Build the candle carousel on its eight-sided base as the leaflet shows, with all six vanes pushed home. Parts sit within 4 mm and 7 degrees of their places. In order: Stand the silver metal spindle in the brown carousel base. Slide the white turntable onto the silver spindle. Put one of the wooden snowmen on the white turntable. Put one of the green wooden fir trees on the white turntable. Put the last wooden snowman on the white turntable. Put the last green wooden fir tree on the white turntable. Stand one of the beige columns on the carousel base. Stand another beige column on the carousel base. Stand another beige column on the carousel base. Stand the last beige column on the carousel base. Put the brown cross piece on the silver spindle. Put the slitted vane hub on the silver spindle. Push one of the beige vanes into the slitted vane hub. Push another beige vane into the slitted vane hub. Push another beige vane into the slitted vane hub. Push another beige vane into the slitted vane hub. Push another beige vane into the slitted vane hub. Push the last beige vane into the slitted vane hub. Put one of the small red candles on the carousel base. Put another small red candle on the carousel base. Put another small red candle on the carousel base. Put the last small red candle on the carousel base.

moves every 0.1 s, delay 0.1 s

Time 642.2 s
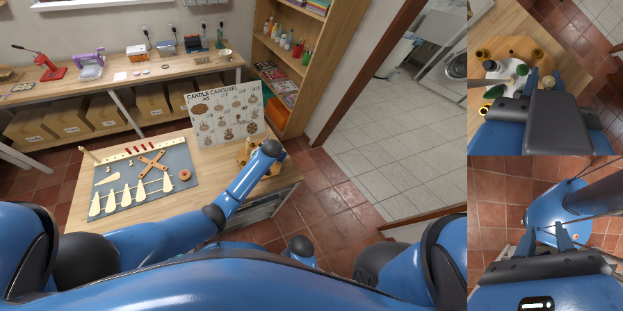C556 R554705239498594466421478443040e552635180 L554662359535581546580499440028e481641278

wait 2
L495489494
L490477488
L487470483
L485468482
L479469485500498501500
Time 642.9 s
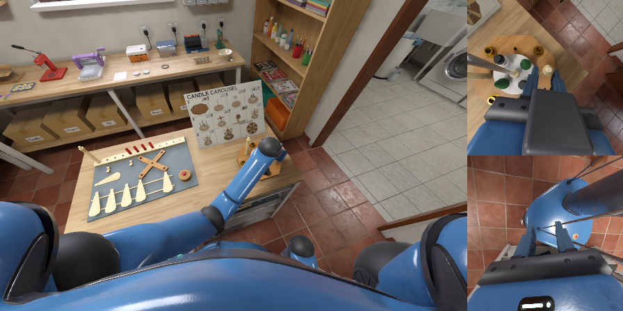C556 R554705239498594466421478443040e552635180 L550652354536581546580499440028e480642276

L473473492500497500500
L463477502501497500500
L454481510502496500500
L450483512502495500500
L450484511502495500500
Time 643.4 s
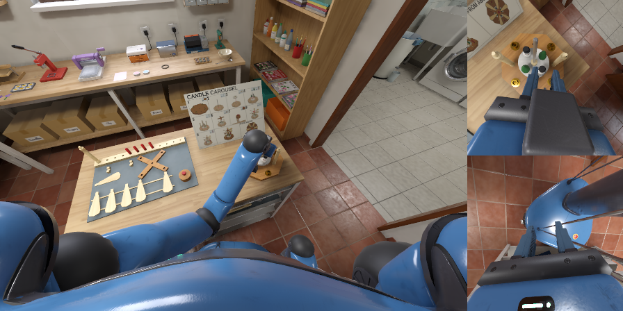C556 R554705239498594466421478443040e552635180 L531638353533580550584500445028e473644277

L448489507502495500500
L447493502502495500500
L446496499502495500500
L445498498502494499500
L446499497501494499500
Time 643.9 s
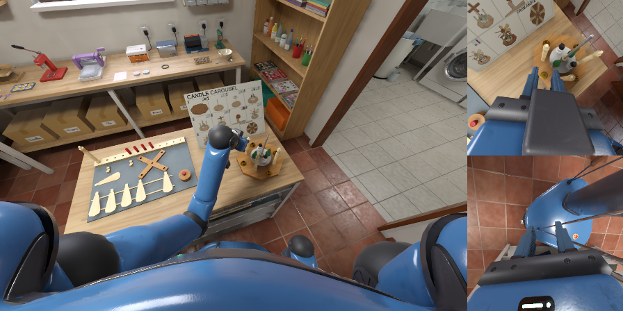C556 R554705239498594466421478443040e552635180 L502634355529577556588501453028e461649274

L446499496501494500500
L446500496502494500500
L447501496502494499500
L447501496501494499500
L446501496501494499500
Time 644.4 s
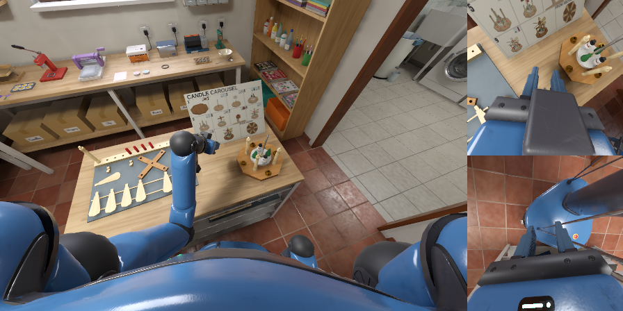C556 R554705239498594466421478443040e552635180 L472633352524575561593500463028e450652267

L446501496501494499500
L447502496500494499500
L447502495500494499500
L447502495500494499500
L447503496500494498500
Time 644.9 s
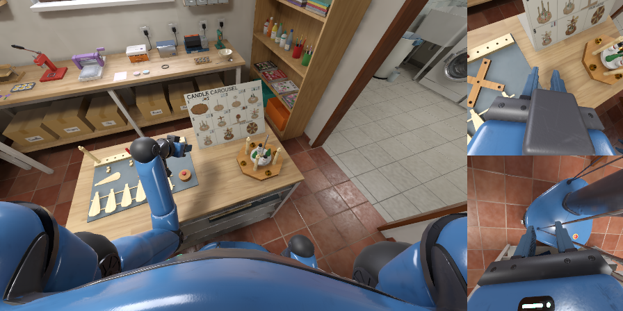C556 R554705239498594466421478443040e552635180 L443634349520574565596498473028e441653263

L447503496500494498500
L447503496499494499500
L447504496499494499500
L447504496499494499500
L447504496499494499500
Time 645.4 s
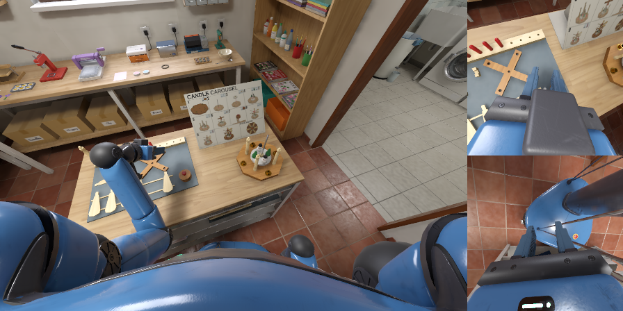C556 R554705239498594466421478443040e552635180 L410636347515574566599494485028e432652263

L447505495498495499500
L447506496498495499500
L447507497498495499500
L447507497498495499500
L447508497498495500500
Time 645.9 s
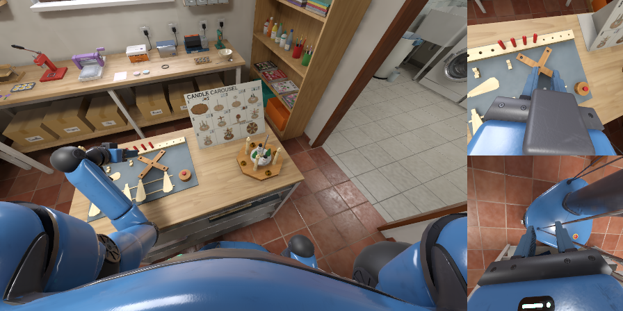C556 R554705239498594466421478443040e552635180 L384640345512575565599491493028e419648266

L448509497497496500500
L448510499497496500500
L448512500497496501500
L448514501497496502500
L448515502497496503500
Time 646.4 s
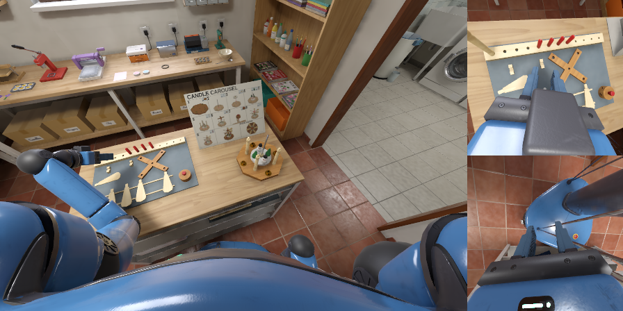C556 R554705239498594466421478443040e552635180 L355646343507579561600490501028e405641269

L450517505497497503500
L451519508498498504500
L454519511498498505500
L460517513498498505500
L473511514498499504500
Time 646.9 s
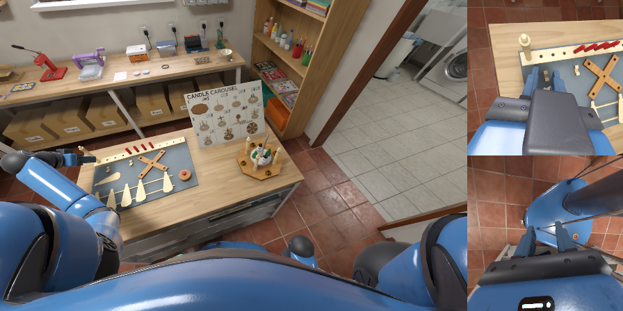C556 R554705239498594466421478443040e552635180 L328655347500581558600496505028e392630274

L485506512499499503500
L493502509
hold
L499500501
L500500501
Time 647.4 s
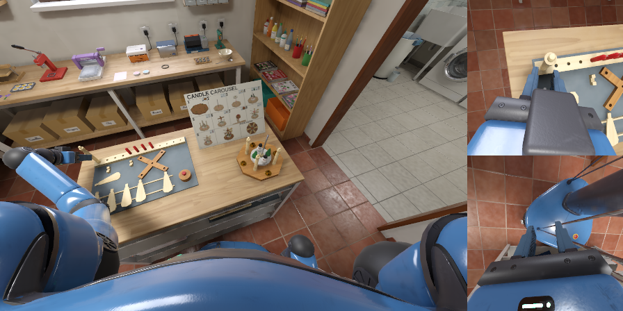C556 R554705239498594466421478443040e552635180 L321658351497582557600499506028e389626276

hold
hold
hold
L500501504499500501500
L499502509
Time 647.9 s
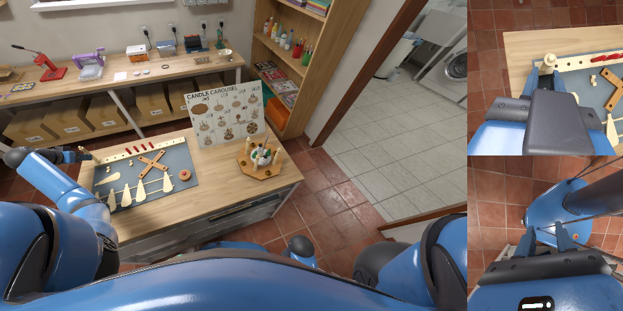C556 R554705239498594466421478443040e552635180 L321658352497582557600500506028e389626277

L499503514500500501500
L499504515
L500504513
L500503510
L500501505
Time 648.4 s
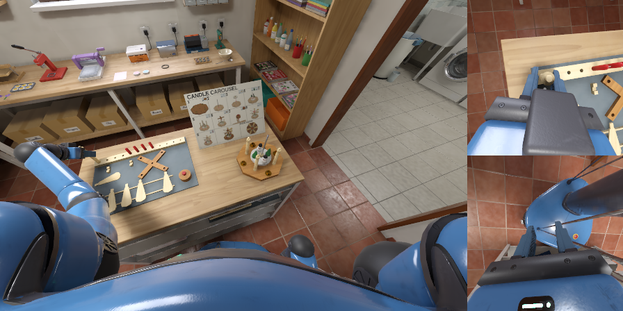C556 R554705239498594466421478443040e552635180 L321660359496582556600500506028e388623281

hold
hold
L500500500500500500472
hold
hold
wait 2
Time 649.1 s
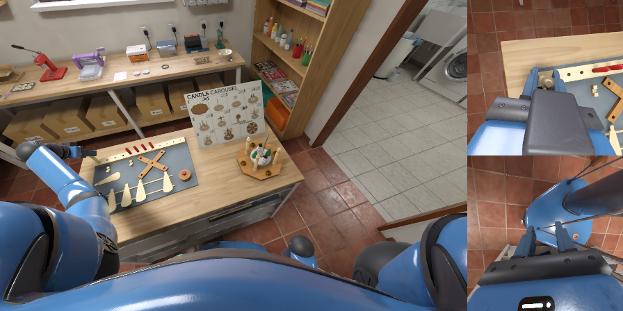C556 R554705239498594466421478443040e552635180 L321660360496582557600501506019e388622281

hold
hold
hold
L500488500
L502477500
L512477501499504498500
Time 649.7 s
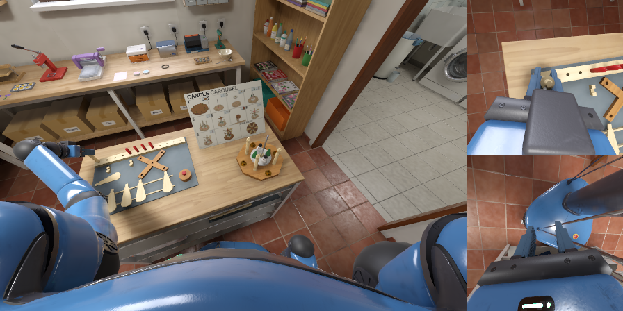C556 R554705239498594466421478443040e552635180 L321656359496582557600501506018e388622281

L525485502498508495500
L540492504498511492500
L552498505498514491500
L557501505499516491500
L558501505500517492500
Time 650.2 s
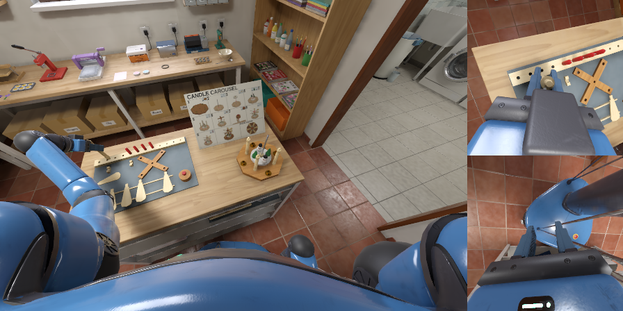C556 R554705239498594466421478443040e552635180 L344652362518583552598488485018e393625283

L558502505502517493500
L558503506503517493500
L558503507504516494500
L558502507505516495500
L558501507506516496500
